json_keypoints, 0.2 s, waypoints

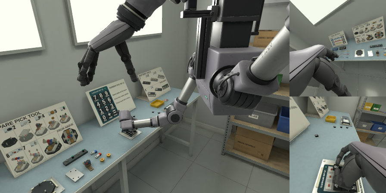R 477 -379 30, 31 -29 -90, -77 -64 -6, 3, tips 15 32 109, 22 57 110, 5 45 63, -12 43 56, -28 40 51. L 411 317 631, 0 0 -100, -100 0 0, 96, tips 15 12 123, 26 -105 124, 5 -106 125, -16 -106 122, -40 -102 103. Base. Camera 306 742 759, 5 -92 -39, -100 -4 -3
{"right": {"points": [438.9, -344.0, 138.3, 485.7, -371.9, 30.7, 467.7, -386.8, 29.3], "thumb": [15.0, 32.1, 108.6], "index": [21.7, 56.7, 109.5], "middle": [5.0, 44.6, 63.3], "ring": [-11.8, 42.8, 56.2], "little": [-27.7, 40.1, 51.1]}, "left": {"points": [410.8, 316.9, 750.9, 352.8, 316.9, 630.9, 468.8, 316.9, 630.9], "thumb": [15.0, 12.0, 123.1], "index": [25.9, -105.4, 124.4], "middle": [5.0, -106.2, 125.3], "ring": [-16.1, -106.4, 121.7], "little": [-39.7, -102.0, 103.2]}, "base": [0.0, 0.0, 0.000]}

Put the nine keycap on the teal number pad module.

{"right": {"points": [439.1, -344.4, 138.4, 484.5, -372.9, 30.5, 469.1, -385.7, 29.3], "thumb": [16.0, 35.2, 106.6], "index": [21.7, 53.7, 107.9], "middle": [5.0, 44.6, 65.2], "ring": [-11.8, 42.0, 58.1], "little": [-27.8, 39.3, 52.9]}}
